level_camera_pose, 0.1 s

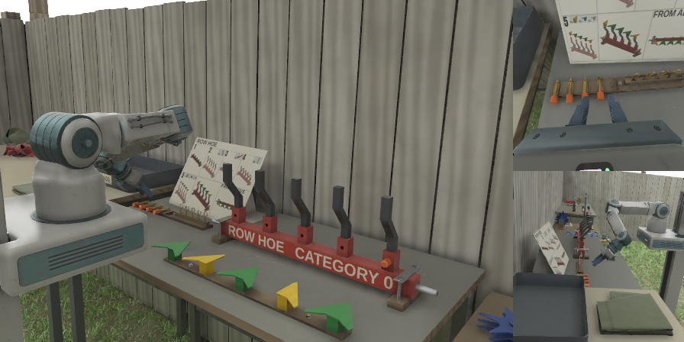R -399 451 1617, 46 71 53, 76 0 -65, 35. Base. Camera 552, 0 22 98, 100 -2 0
R400613654546571553576500435035 B500500500

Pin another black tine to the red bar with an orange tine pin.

R401617655
